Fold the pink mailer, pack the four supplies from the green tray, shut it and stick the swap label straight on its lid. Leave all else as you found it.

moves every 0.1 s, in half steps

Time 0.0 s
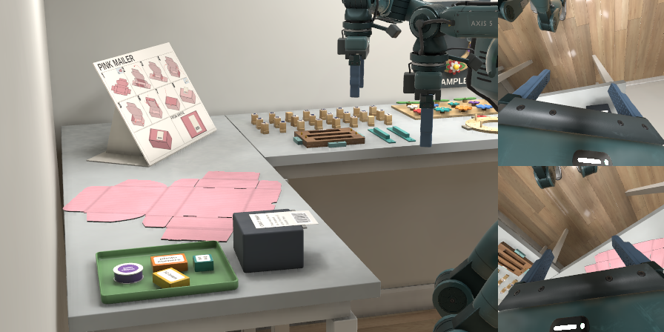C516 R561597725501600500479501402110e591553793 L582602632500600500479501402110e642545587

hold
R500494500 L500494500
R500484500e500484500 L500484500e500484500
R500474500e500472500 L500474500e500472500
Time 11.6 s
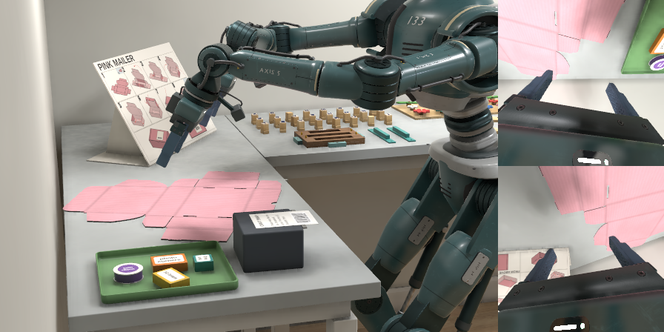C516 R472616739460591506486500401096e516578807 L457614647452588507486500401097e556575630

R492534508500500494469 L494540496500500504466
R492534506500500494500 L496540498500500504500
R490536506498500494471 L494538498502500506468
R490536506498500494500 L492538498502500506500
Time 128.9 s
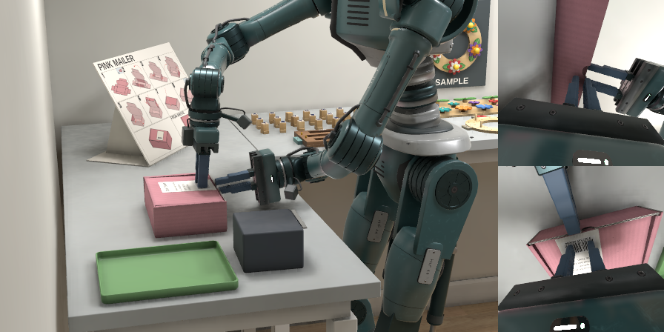C516 R472636673492600498520500402025e486570748 L480637676403514480487401497010e546602618

hold
R504506502
R504506502
R514506505
R524506505
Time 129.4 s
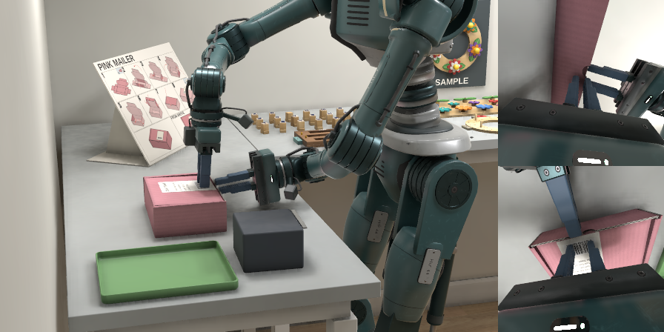C516 R473636673493600498520500402025e486571748 L479638676403514480487401497010e546602618

R520506505
hold
hold
hold
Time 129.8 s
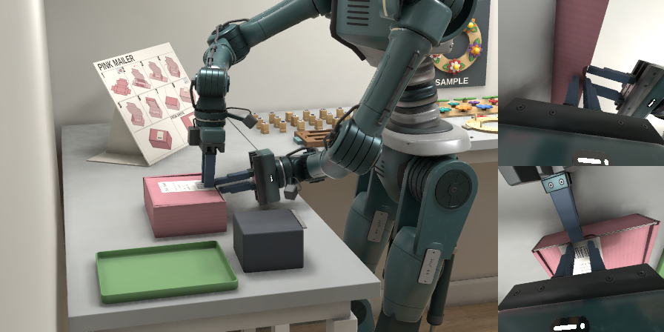C516 R476636674493600498520500402025e486571749 L479637676403514480487401497010e546602618

R499464512500500498503e489478514 L523486481502494496504
R497426528500500498510e483460531 L544472460502488492511
R487422557 L543464440505484488500
R482444587500500500509 L527460425505482486508e515484441
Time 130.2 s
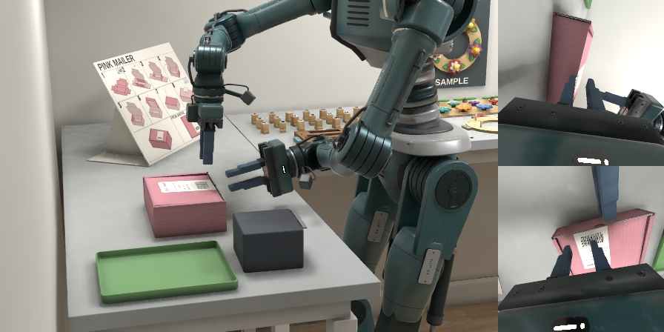C516 R474623683493600498520500402040e484565756 L487631666406521472480402493025e549601611

R477458601 L518460419505482484500e511478438
R477460603502500500508 L514458417505480484510e513476443
R479462601 L506460414507478484500e514474447
R479462601500500500508 L496460416509478482512e510472450
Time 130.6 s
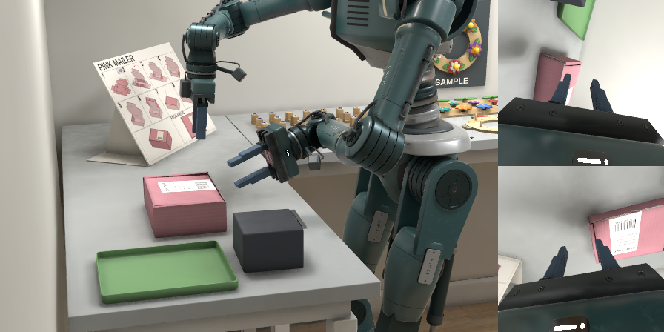C516 R470616702493600499520500402052e487559777 L489624650413532462471405486038e552596598

R479464601 L486462417509478480500e504470456
R480464595 L480462419511476478513
R489478560 L476462421513476479500
R497492520 L479466427511478480500
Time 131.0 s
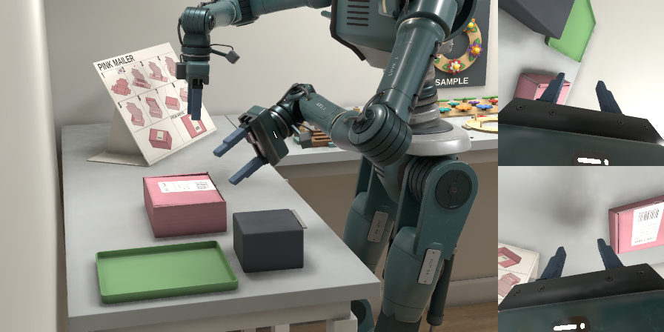C516 R466609720493600498520499402060e494553792 L485615633427548452460412473060e553590589

L486478451507486488500
hold
R500502500
hold
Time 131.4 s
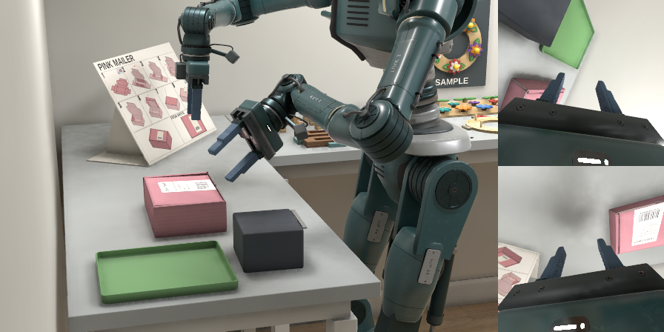C516 R466609720493600498520500402060e494553792 L484612627432553449457415468060e553587587

L500502500
hold
hold
L500502498
hold
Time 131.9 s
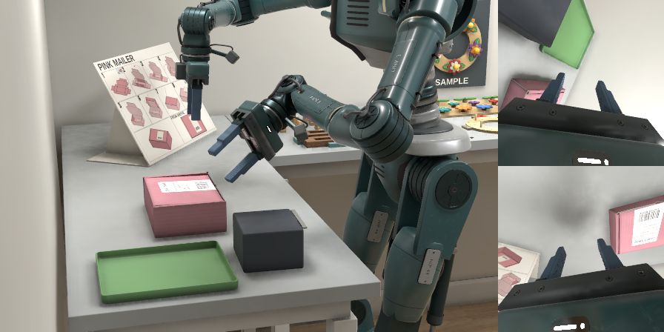C516 R466609720493600498520500402060e494553792 L484613627432553449458415468060e553587587

hold
hold
hold
hold
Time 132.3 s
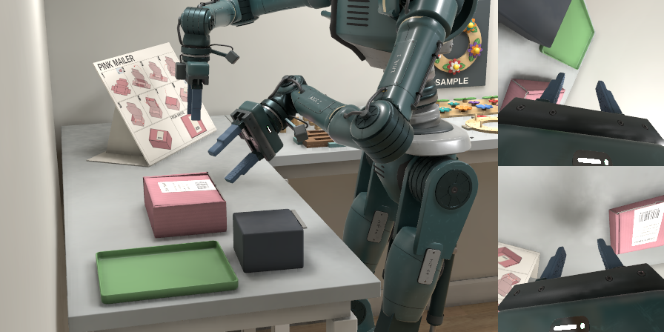C516 R466609720493600498520500402060e494553792 L484613627432553449458415468060e553587587

hold
hold
hold
hold
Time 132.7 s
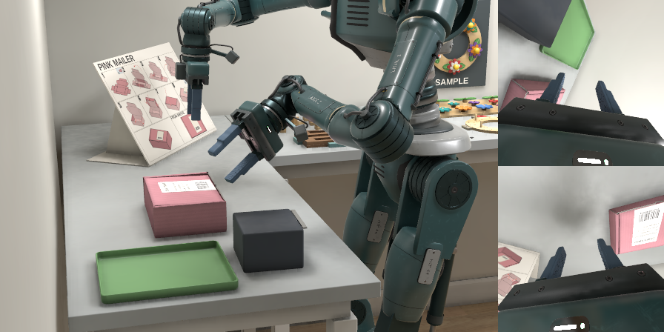C516 R466609720493600498520500402060e494553792 L484613627432553449458415468060e553587587

done
